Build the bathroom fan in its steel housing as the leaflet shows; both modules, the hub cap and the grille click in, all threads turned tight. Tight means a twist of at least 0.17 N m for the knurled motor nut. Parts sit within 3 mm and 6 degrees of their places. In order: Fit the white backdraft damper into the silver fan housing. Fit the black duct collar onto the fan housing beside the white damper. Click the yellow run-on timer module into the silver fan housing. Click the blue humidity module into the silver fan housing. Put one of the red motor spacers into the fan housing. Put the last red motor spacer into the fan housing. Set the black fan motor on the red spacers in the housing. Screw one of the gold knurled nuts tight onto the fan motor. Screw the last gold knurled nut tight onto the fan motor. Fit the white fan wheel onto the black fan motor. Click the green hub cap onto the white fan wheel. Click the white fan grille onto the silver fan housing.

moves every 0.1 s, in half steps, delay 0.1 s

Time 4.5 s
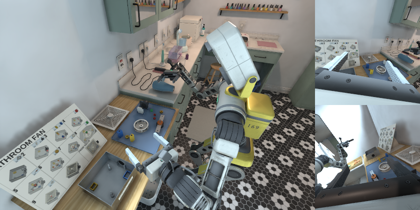C540 R519630461452507413416524548110e597671486 L490611326437507577577510563110e555672295

hold
R500496500 L500496500
R500482500e500482500 L500482500e500482500
R500466500e501464498 L500466500e502466501
R500454500e500456500 L500454500e500456500
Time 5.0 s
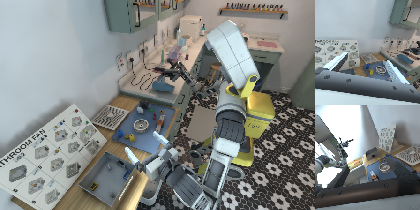C540 R519626461452507413416524548110e597667486 L490607326437507577577510562110e554668295

R500448500e497454503 L500448500e496452494
R500452500e497456503 L500452500e495454496
R500458500e500460500 L500458500e498460499
R500462500e500460500 L500460500e500460500
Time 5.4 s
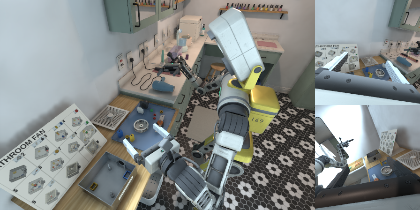C540 R519616461452507413416524548110e596660486 L490598326437507577577510562110e554660294

R500460500e500460500 L500460500e502460501
R500468500e503462497 L500468500e504466506
R500482500e506474496 L500484500e507478509
hold
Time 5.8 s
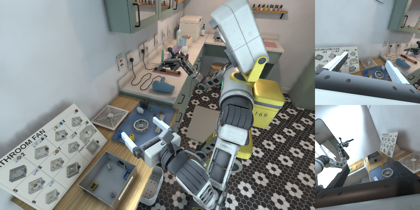C540 R519609461452507413416524548110e596651486 L490590326437507577577510562110e554652294

L500500500
hold
hold
hold
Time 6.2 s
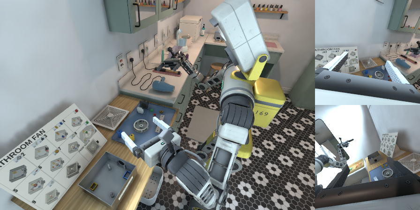C540 R519608461452507413416524548110e597650486 L490590326437507577577510563110e555651295

R500500500
R498504499502498501500
R497512497506494500500e499490513
R493518497511490500500e500482522
R492526499513488501500e500474528
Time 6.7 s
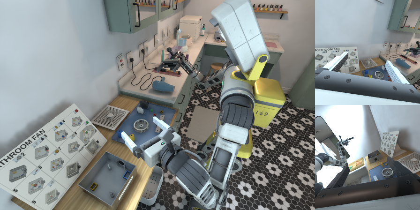C540 R518611460456511411414522546110e597648488 L490590326437507577577510563110e555651295

R492536503515486499500e500468532
R492544510520484499500e503462537
R494552521520484499500e503456542
R497558535520486499500e509452544
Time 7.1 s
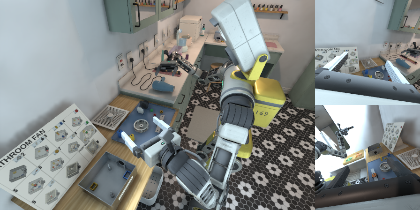C540 R517619462465522409409517539110e597642494 L490590326437507577577510563110e555651295

R504562551520488497500e513448544
R511564566520492497500e518444543
R519564584519496496500e523442541
R528560599519500496500e528442539
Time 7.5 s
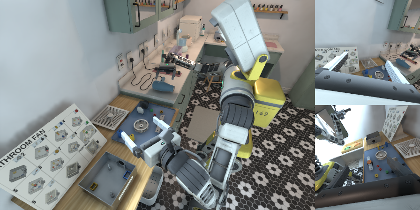C540 R519635477474537411407514534110e601628505 L490590326437507577577510563110e555651295

R538554611518504498500e532444534
R548548619515508499500e536446529
R558538621515510499500e538450523
R563530619516512502500e540456518
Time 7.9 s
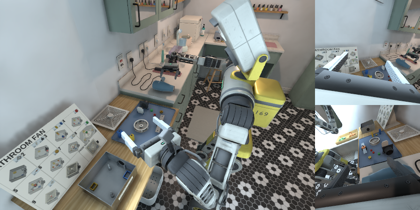C540 R530645503469548418409510540110e609616512 L490590326437507577577510562110e554651295

R566522611514514503500e540460513
R569514600514514503500e538464513
R564510585512512502500e531472508
R557506569510512502500e528480506
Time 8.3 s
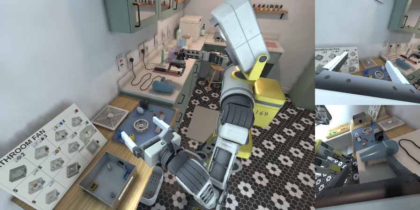C540 R545649525460555426413503550110e617608514 L490590326437507577577510562110e555651295

R544504553508510501500e523484502
R529502535506506502500e512488502
R515500517504502501500
hold
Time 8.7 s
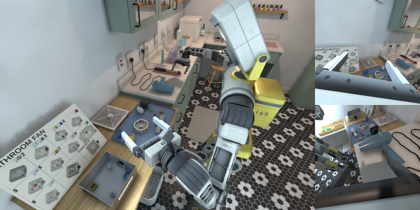C540 R552649533455557431416500554110e620606515 L490590326437507577577510562110e555651295

hold
R500500500
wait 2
L499500504
L497500507500504500500
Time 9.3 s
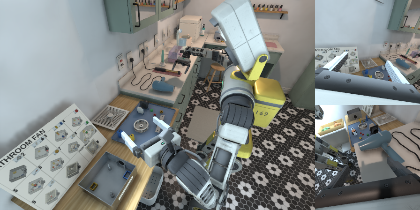C540 R552649533455557431416500554110e620606515 L490590326437507577577510563110e554651295

L495498513502506501500
L492498521502508501500
L491498529502510501500
L489498534502512501500e479498509
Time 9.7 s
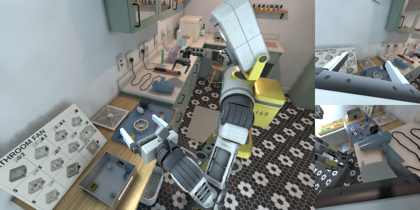C540 R552649533456557431416500554110e620606515 L489590331442506581581509558110e553650295

L487496540502516501500e474498511
L486496546502518501500e472494511
L486496553502518501500e472494511
L488496560502520501500e472494513
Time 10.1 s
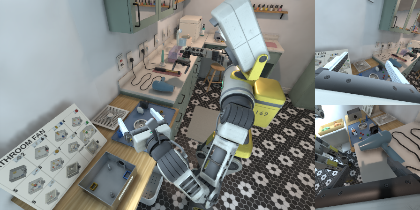C540 R552649533456557431416500554110e620606515 L486589339451505587587509548110e548650297

L489496567502522501500
L490496571502524501500
L491498574500524500500
L493500579498524499500
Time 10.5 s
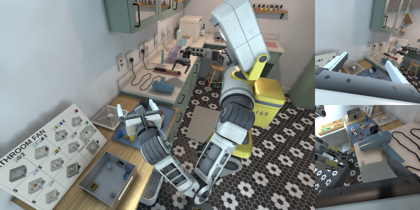C540 R552649533456557431416500554110e620606515 L484588354467503594594509532110e541648300

L498502583498526499500
L501504586498526499500e463482518
L505506588496524499500e465478514
L507510588494524500500e465476514
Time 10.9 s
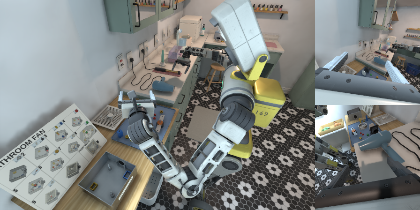C540 R552649533456557431416500554110e620606515 L484589376489506599599509511110e531643305

L509516587492524499500e464474516
L512522586490522498500e466472515
L513526582488520498500e467470513
L515532579485518499500e467470513
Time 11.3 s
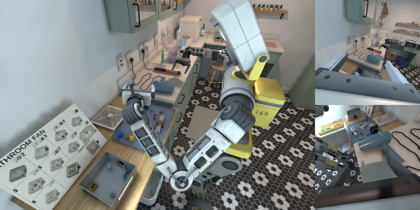C540 R552649533456557431416500554110e620606515 L486593395506514599599508493110e523636308

L514538574485516499500e470468512
L514544570485516499500e472466511
L512550563483514500500e475466510
L510556553481510499500e477466508
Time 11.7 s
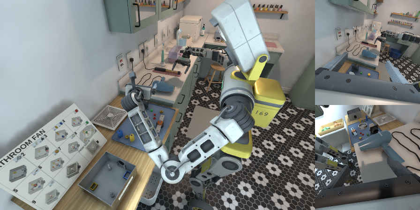C540 R552649533456557431416500554110e620606515 L490603410518526595598505480110e517629311

L506560545481508499500e478464507
L503562537480508501500e481464505
L500562528480506501500e483466506
L498562521480502503500e485468505
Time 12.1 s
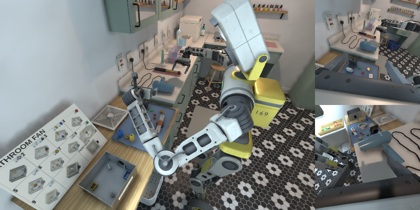C540 R552649533455557431416500554110e620606515 L491617419524540589596502473110e512621313

L493564512480500503500e486468503
L489564506480500503500e487464501
L485560499481500504500e489466500
L485556494483498504500e491470501
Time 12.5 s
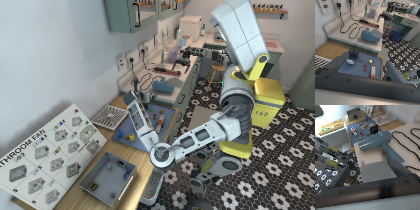C540 R552649533456557431416500554110e620606515 L488631421523553582596500473110e509614313

L483552489484498502500e494476500
L482548486484498502500e496480500
L481544484486496503500e496480500
L483540483486496503500e496478499
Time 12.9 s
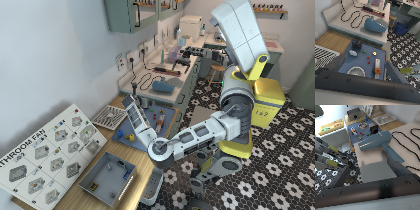C540 R552649533455557431416500554110e620606515 L484642418520563575597499475110e508609314

L484534481488496504500e496480499
L485528483490498505500e499486497
L487524484492498503500e499486497
L490518487493498502500e498488499
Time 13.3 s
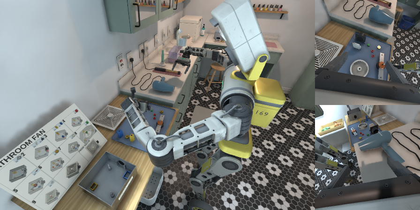C540 R552649533455557431416500554110e620606515 L481648414517569571597500477110e508606313

L491512490496498500500e497490501
L495506496497498501500e501498498
hold
L500502500
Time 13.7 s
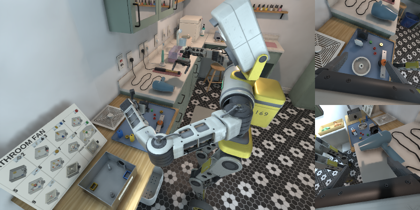C540 R552649533455557431416500554110e620606515 L480650413515571569598500478110e508605313

hold
L500500500
hold
B505500493
B517500477
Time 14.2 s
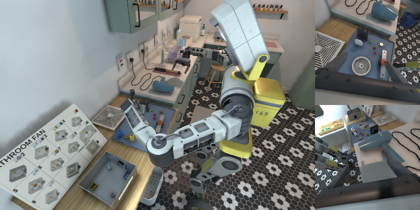C540 R552649533455557431416500554110e620606515 L480650413516571569598500478110e507605314

R499502502 L499502504 B530499460
R499504504 B537498451
B536498453
B527499464
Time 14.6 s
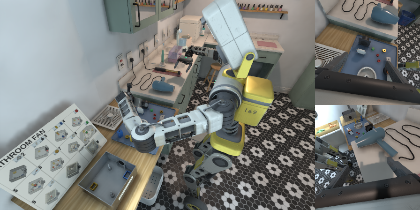C540 R559649545447557437423500564110e625606519 L472650435524571567594500466110e485605335

B513500482
R499498497
L502496494
hold
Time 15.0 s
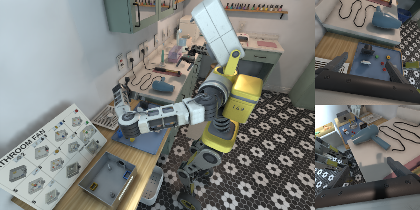C540 R562649550444557440427500568110e626606520 L470650444527571565592500462110e481605340

hold
R500500500
hold
hold
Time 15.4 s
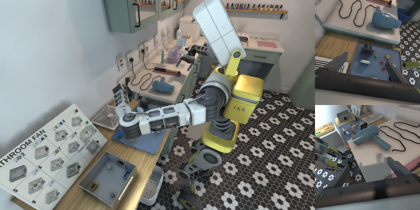C540 R562649549444557440427500568110e626606520 L470650443527571565592500462110e481605340

hold
R500478500 L504524506
R501454498 L506550511500500500471
R501444498 L510570513
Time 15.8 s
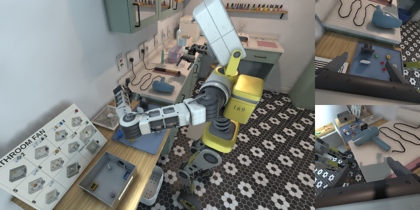C540 R562644549444557440427500568110e627604520 L471655445527571565592500462101e481607341

R500446500 L511576515500500500479
R500458500 L509566514
R498474499 L505546508
R500488500 L503528503
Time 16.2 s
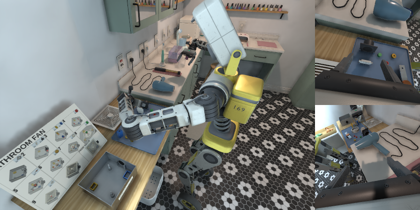C540 R562635549444558440427500568110e629602520 L473669447527571565592500461080e482614345

L501516503
R500500500
hold
L498500499
hold
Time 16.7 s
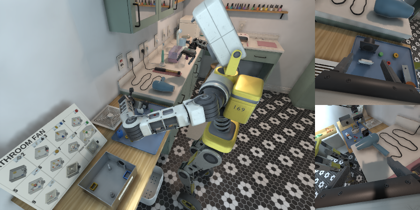C540 R562635549444557440427500568110e629601520 L473671448527571565592500462080e482615346

hold
hold
L501510498505500498488
L501524498510500495500
L501534498508500497500
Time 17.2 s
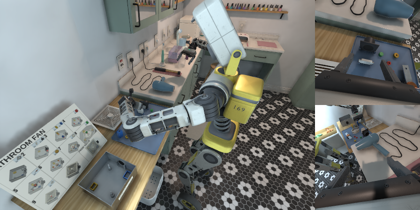C540 R562635549444557440427500568110e629601520 L473674447528568568592500462068e483618345

L500536500
L500530500
L500522500
L500512500
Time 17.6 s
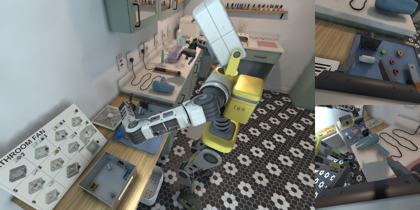C540 R562635549444557440427500568110e629601520 L473680447529567569592500461068e484621346

hold
hold
L500500500500500500460
L500500500500500500460
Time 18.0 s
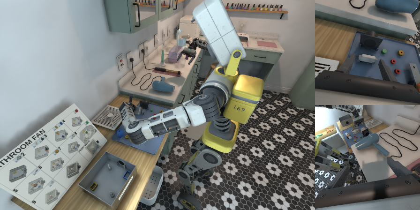C540 R562635549444557440427500568110e629601520 L473681447529567569592500462067e484622346

L500500500500500500460
L500500500500500500490
L500500500500500500490
L500500500500500500490
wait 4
L500470500
L500442500
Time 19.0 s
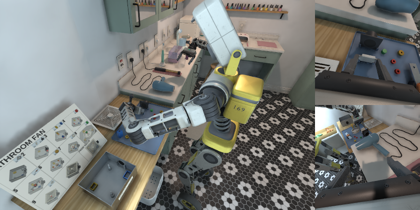C540 R562635549444557440427500568110e629601520 L473680447529567569592500461051e484622346

L500426500
L501424496
L498424484e492458476
L493432467e497460463
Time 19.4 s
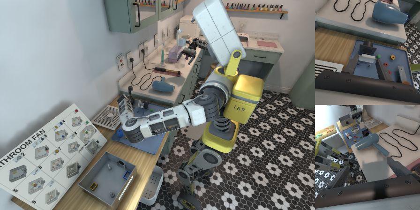C540 R562635549444557440427500568110e629601520 L473662446528567569592500462051e482612341

L490460436e508474441
L487488407500502500500
L485500394
L485500394498502499500
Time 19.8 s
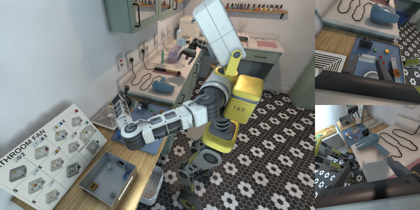C540 R562635549444557440427500568110e628602520 L470657427528567569592500461051e485608326

L485500395497504501500
L483502395
L483502395498502499500
L485502395498502499500
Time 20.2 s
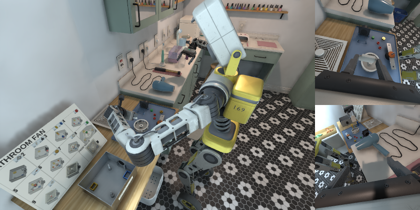C540 R562635549444557440427500568110e629602520 L466657404529568567592500460051e493605311

L485500395497502501500
L484500393
L483500395498502499500
L483502395498504499500
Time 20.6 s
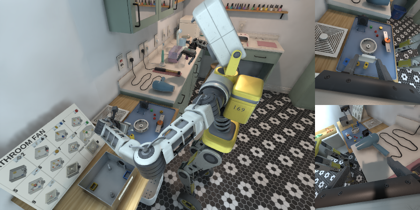C540 R562635549444557440427500568110e629602520 L462657381530569566591500459051e501601301

R500500500 L483502395
L485500395497502501500
L485500395
L484504397497502501500
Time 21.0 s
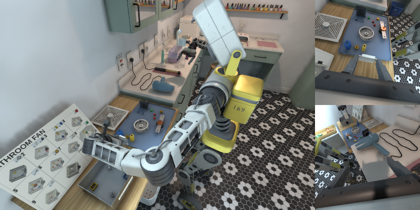C540 R562635549444557440427500568110e629602520 L459657357530570565590500457051e506598296

L486518409
L490534427
L494546459
L498552489
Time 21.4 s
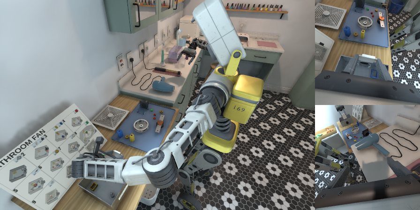C540 R562634549444557440427500568110e629602520 L456663341531570564590500456051e506599296

L499540502
L500522500
L500508500
L500502500
